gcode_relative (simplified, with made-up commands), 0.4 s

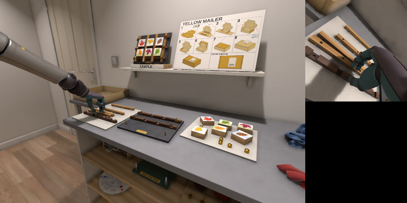R 604 211 869, 13 -8 -99, 98 19 11, 23, tips 15 28 124, 24 65 125, 7 66 125, -10 41 65, -21 39 60. Base. Camera 260 -518 1153, 71 64 -30, 66 -75 -1

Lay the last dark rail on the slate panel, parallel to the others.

G91 G1 X-1.8 Y-1.7 Z-2.7 A0.1 B0.2 C0.0 S23.8
M100 (thumb) 0.0 -1.1 0.0
M100 (index) 0.0 1.7 0.0
M100 (middle) 0.0 1.5 0.0
